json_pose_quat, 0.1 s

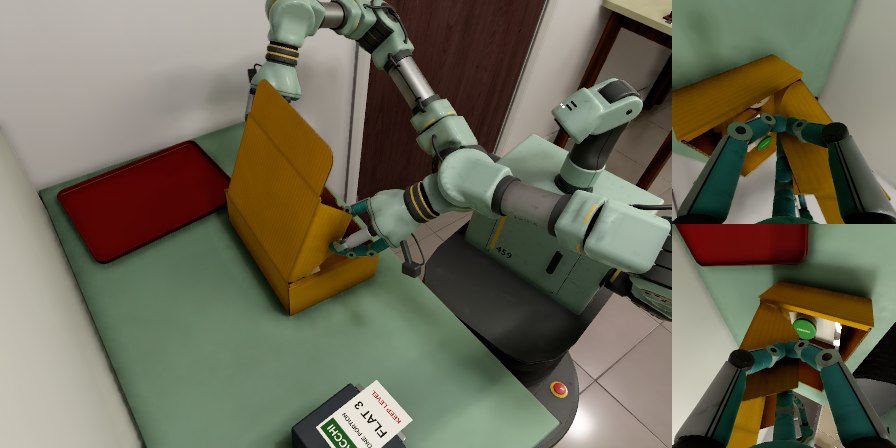R 365 -473 173, 48 22 -85, -72 65 -24, 0, tips 0 -4 146, 6 4 146, -11 7 147. L 428 -210 144, 49 -56 -67, 87 29 40, 1, tips 0 9 144, 7 1 144, -9 -5 146. Base. Camera 832 153 768, -51 -46 -73, -71 70 4
{"right": {"position": [0.365, -0.473, 0.173], "rotation": [0.277, -0.416, 0.866, -0.004], "gripper": 0.000, "thumb": [0.000, -0.004, 0.146], "index": [0.006, 0.004, 0.146], "middle": [-0.011, 0.007, 0.147]}, "left": {"position": [0.428, -0.210, 0.144], "rotation": [0.404, 0.593, 0.695, -0.056], "gripper": 0.001, "thumb": [0.000, 0.009, 0.144], "index": [0.007, 0.001, 0.144], "middle": [-0.009, -0.005, 0.146]}, "base": [0.000, 0.000, 0.000]}

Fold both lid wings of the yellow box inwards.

{"right": {"position": [0.352, -0.468, 0.150], "rotation": [0.344, -0.425, 0.836, -0.045], "gripper": 0.009, "thumb": [0.000, 0.010, 0.137], "index": [-0.013, -0.007, 0.132], "middle": [0.010, -0.006, 0.132]}, "left": {"position": [0.416, -0.210, 0.121], "rotation": [0.468, 0.595, 0.652, -0.037], "thumb": [0.000, -0.002, 0.138], "index": [-0.009, 0.006, 0.133], "middle": [0.008, 0.008, 0.133]}}
